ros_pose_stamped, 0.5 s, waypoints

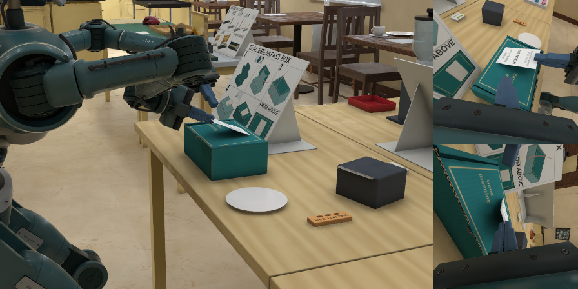R 490 -19 137, 91 -3 -41, 41 0 91, 0. L 545 93 150, 19 -77 -60, -97 -24 0, 0. Base. Camera -20 -1419 543, 34 89 -31, 93 -36 0
right_pose: {position: {x: 0.4903, y: -0.0185, z: 0.1374}, orientation: {x: 0.599, y: 0.588, z: 0.377, w: 0.391}}
right_gripper: {position: 0.0000}
left_pose: {position: {x: 0.5455, y: 0.0933, z: 0.1500}, orientation: {x: 0.704, y: -0.554, z: 0.351, w: 0.273}}
left_gripper: {position: 0.0000}
base: {forward: 0.0000, left: 0.0000, turn_left: 0.000}

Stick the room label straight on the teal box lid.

right_pose: {position: {x: 0.4826, y: -0.0187, z: 0.1109}, orientation: {x: 0.600, y: 0.589, z: 0.377, w: 0.390}}
right_gripper: {position: 0.0150}
left_pose: {position: {x: 0.5705, y: 0.0045, z: 0.1233}, orientation: {x: 0.665, y: -0.626, z: 0.300, w: 0.277}}
base: {forward: 0.0002, left: 0.0000, turn_left: 0.000}
